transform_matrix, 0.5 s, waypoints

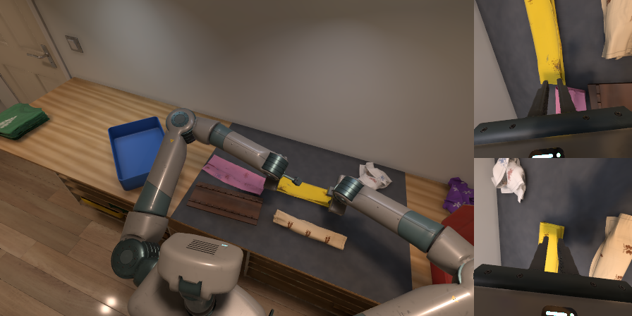R 639 -210 984, 50 5 -87, -86 -9 -50, 22. L 613 23 985, 50 5 -87, -86 -9 -50, 20. Base. Camera -41 -122 1820, 60 30 -74, 49 -87 3
right matrix: 0.100 -0.862 0.498 0.639 -0.995 -0.087 0.050 -0.210 0.001 -0.500 -0.866 0.984; gripper: 0.022
left matrix: 0.104 -0.861 0.498 0.613 -0.995 -0.090 0.052 0.023 0.000 -0.500 -0.866 0.985; gripper: 0.020
base: 0.000 0.000 0.000

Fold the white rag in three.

right matrix: 0.101 -0.876 0.472 0.639 -0.995 -0.089 0.048 -0.210 0.000 -0.474 -0.881 0.990
left matrix: 0.100 -0.875 0.473 0.613 -0.995 -0.088 0.047 0.023 0.000 -0.475 -0.880 0.991
base: 0.000 0.001 0.000
